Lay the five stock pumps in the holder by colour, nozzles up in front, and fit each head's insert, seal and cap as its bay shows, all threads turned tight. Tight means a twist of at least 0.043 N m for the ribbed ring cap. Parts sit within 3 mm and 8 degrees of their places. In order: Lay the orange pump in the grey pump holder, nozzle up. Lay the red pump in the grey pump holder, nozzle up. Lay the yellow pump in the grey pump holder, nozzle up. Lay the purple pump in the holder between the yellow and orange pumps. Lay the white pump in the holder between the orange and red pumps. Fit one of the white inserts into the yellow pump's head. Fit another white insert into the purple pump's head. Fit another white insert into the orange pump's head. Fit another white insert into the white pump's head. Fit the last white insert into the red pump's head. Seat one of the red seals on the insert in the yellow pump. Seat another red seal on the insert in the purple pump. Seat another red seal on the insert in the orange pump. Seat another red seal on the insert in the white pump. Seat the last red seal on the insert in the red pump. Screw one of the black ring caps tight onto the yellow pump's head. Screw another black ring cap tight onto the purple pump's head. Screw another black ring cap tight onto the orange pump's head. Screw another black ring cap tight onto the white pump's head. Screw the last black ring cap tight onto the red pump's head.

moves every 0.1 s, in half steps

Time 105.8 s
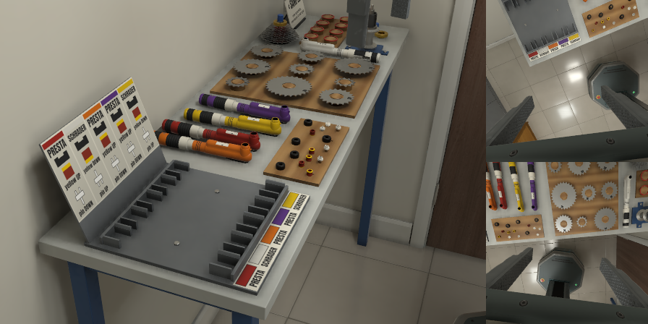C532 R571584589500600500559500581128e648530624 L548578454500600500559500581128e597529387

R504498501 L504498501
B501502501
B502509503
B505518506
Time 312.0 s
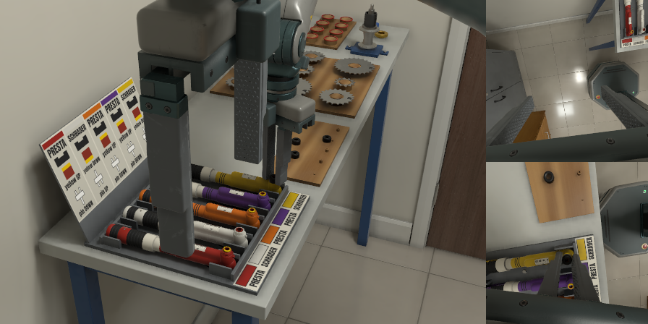C532 R517664492500600500576500435019e552555558 L495578354500600500539500592128e558529300

R502498500500544500500e497490493
R502498502500586500500
R502498502500620500500e497480485
R502498500500636500500
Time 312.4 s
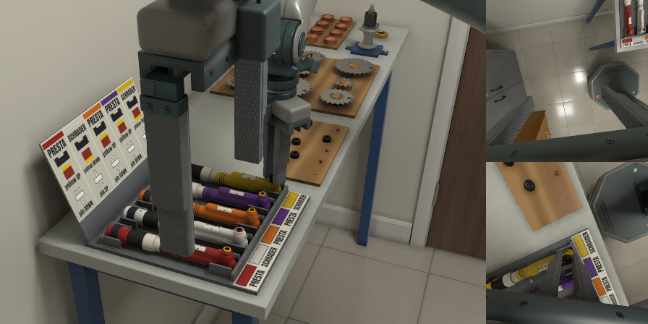C532 R517664492500600500549500413019e551553557 L495578354500600500539500592128e558529300

R502498500500642500500
R502498500500642500500e497478483
R502498500500644500500
R502498500500644500500
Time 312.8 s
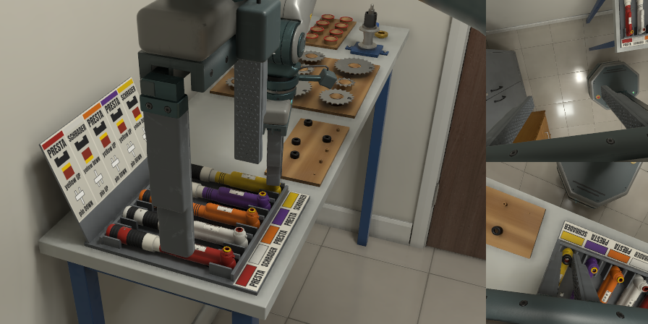C532 R517665492500600500474500403019e551550554 L495578354500600500539500592128e558529300

R502498502500644500500e498474479
R502498502500644500500
R504498503500644500500
R504498501500638500500
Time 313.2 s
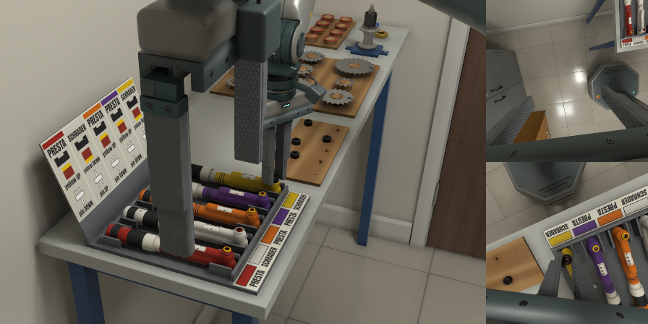C532 R517664492500600500414500450019e551546551 L495578354500600500539500592128e558529300

R504498501500602500500
R502498500500560500505
hold
hold
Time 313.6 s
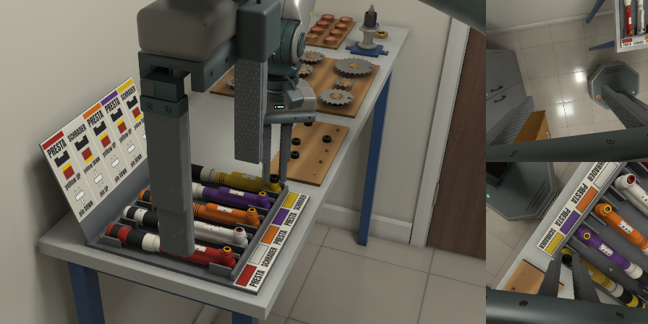C532 R517664492500600500400500491019e551543549 L495578354500600500539500592128e558529300

hold
hold
hold
R504498503500502500505
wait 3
R502498500500530500500
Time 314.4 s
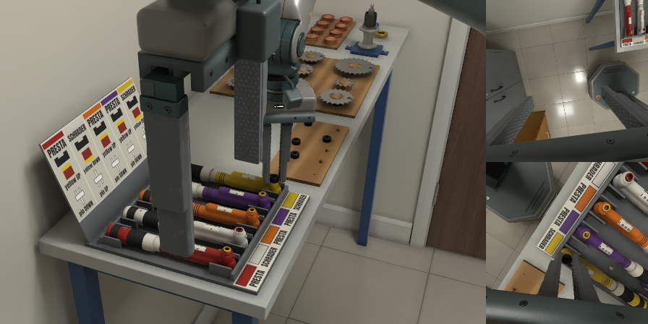C532 R517664492500600500400500492019e551543550 L495578354500600500539500592128e558529300

R502498500500554500500e495486481
R502498500500554500500
hold
hold
